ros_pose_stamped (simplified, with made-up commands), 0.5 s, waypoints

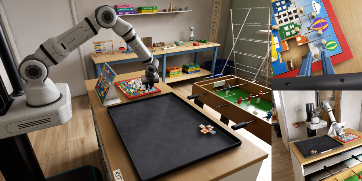R 682 123 48, 10 49 -87, 98 -20 0, 19. Base. Camera 235 -861 536, 30 85 -42, 93 -36 -5
pose: {position: {x: 0.6821, y: 0.1230, z: 0.0478}, orientation: {x: -0.749, y: -0.611, z: -0.200, w: 0.162}}
gripper: {position: 0.0194}
base: {forward: 0.0000, left: 0.0000, turn_left: 0.000}

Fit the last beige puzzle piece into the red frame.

pose: {position: {x: 0.6912, y: 0.0509, z: 0.0727}, orientation: {x: -0.815, y: -0.527, z: -0.203, w: 0.133}}
gripper: {position: 0.0283}
